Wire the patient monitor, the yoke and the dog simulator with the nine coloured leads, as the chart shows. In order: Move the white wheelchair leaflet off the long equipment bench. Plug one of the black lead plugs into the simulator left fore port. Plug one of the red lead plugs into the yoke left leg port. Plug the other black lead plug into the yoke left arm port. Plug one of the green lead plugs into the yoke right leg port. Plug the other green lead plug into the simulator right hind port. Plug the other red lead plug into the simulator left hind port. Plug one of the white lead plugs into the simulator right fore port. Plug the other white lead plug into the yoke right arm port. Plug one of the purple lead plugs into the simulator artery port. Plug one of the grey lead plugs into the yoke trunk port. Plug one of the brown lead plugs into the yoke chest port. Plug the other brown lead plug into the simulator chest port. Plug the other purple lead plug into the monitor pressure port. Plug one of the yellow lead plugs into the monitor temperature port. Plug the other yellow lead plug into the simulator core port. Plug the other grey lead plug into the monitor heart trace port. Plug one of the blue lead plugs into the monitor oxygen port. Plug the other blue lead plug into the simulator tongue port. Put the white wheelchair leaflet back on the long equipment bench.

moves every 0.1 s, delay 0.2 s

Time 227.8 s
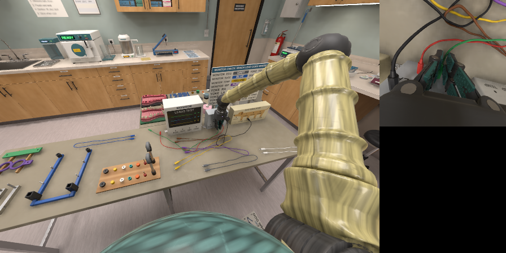C542 R559668430499600502403500476011e604527353 E484542

R499499499
hold
hold
hold
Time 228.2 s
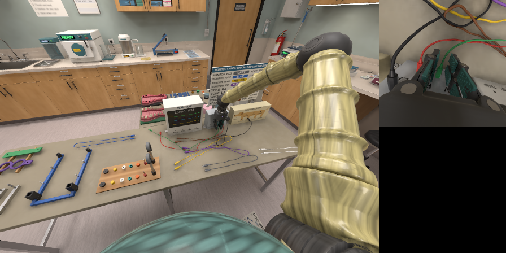C542 R559668429499600502403500476023e604527353 E484542

hold
hold
hold
hold
R498500500
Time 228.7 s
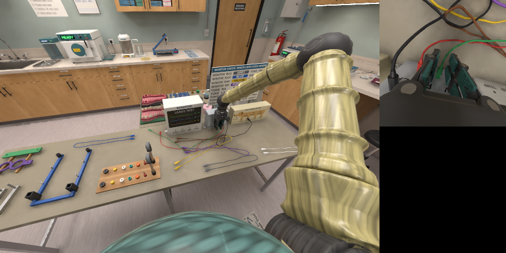C542 R559668429499600502403500476023e604527353 E484542

hold
hold
R500499499
hold
hold
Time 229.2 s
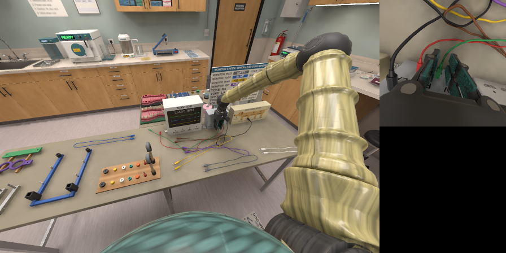C542 R559668429499600502403500476023e604527353 E484542

hold
R499494499
R500487497
R502477490
R502469481e513477481
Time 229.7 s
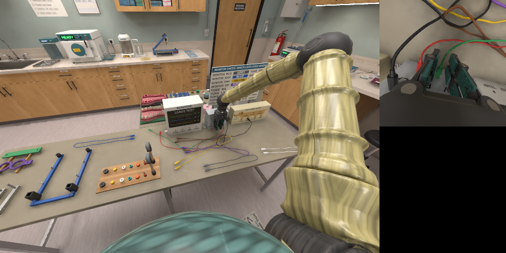C542 R559666429499600502403500476023e605525352 E484542

R492465473e509471478
R479467469e498469481
R461479473e480475493
R446492480e466483505
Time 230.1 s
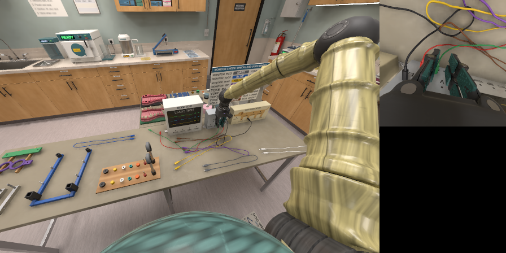C542 R555651419499600503403500476023e607513344 E484542

R440499483e458489511
R441500484e457491510
R442500484e457492509
R441499484e457494508
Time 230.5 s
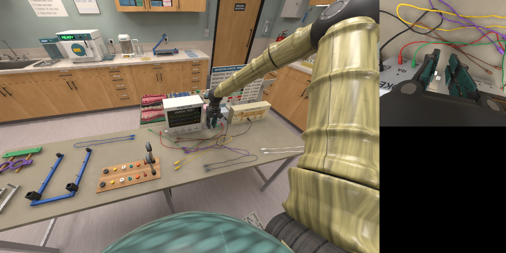C542 R535649411500600503403500476023e590506346 E484542

R439499484e456495507
R440500484e455496506
R441500485e455497504
R441500484e456499503
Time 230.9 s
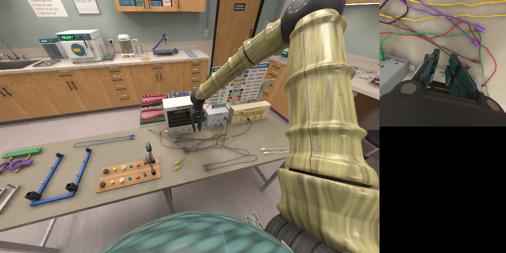C542 R509649405500600502403501476023e570504350 E484542

R442500484e457501502
R441499485e457502501
R441500489500498501500e458506502
R440501494500495501535e460511504
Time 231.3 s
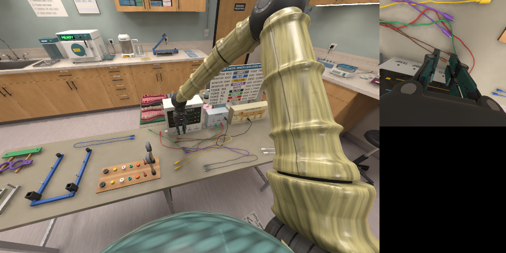C542 R483649398500600502403500476023e550504351 E484542

R442503505500490501500e466520509
R444505517500485500500e471530514
R450506530500480500500e478539518
R456508539501475501500e482544520
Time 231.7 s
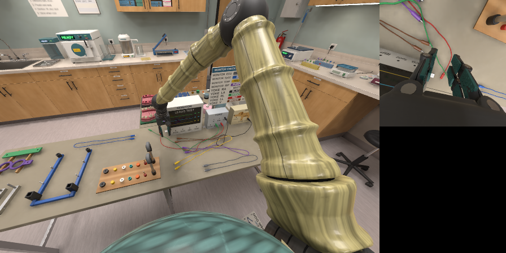C542 R454651400500600502407500462059e534513355 E484542

R461509545501473501500e484548520
R464510547501473501500e482551518
R470516543501476500500e480552515
R478523534501481500500e481547510
